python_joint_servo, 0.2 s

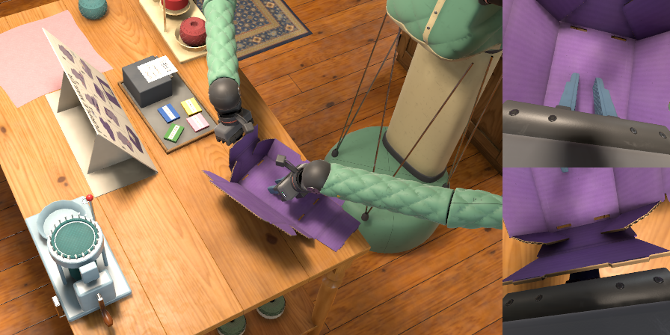R joints 54 35 -70 98 76 -78 -48, 744 -57 48, -8 33 -94, 97 23 0, 0. L joints 61 46 -89 104 80 -42 -25, 722 80 18, 13 -58 -80, -98 -21 0, 23. Torso joints 762. Base. Camera 1531 851 1641, -40 -43 -81, -79 61 6
right.servo_j([0.950, 0.617, -1.222, 1.704, 1.328, -1.354, -0.834])
right.gripper.move(0.000)
left.servo_j([1.072, 0.801, -1.545, 1.818, 1.398, -0.739, -0.438])
left.gripper.move(0.023)
torso.move(0.762)
base.move(0.000, 0.000, 0.000)

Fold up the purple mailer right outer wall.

right.servo_j([1.006, 0.564, -1.281, 1.722, 1.235, -1.451, -0.726])
left.servo_j([1.064, 0.792, -1.551, 1.807, 1.393, -0.735, -0.440])
left.gripper.move(0.024)
